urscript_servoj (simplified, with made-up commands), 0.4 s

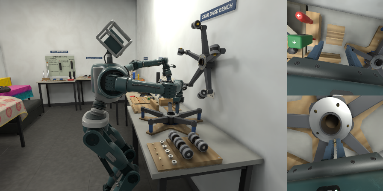R joints 83 19 -89 81 -97 88 -83, 505 -54 93, 1 0 -100, 57 82 1, 10. L joints 106 52 -95 84 -89 84 -151, 568 320 249, 27 -1 -96, -5 -100 0, 66. Torso joints 344. Base. Camera 53 -1190 500, 17 96 -23, 99 -17 0
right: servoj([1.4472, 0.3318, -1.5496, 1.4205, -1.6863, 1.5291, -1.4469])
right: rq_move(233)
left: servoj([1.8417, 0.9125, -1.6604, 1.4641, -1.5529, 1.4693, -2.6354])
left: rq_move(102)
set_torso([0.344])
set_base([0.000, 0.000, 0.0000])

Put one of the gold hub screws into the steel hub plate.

right: servoj([1.4342, 0.3303, -1.5569, 1.4160, -1.6966, 1.5157, -1.4484])
right: rq_move(254)
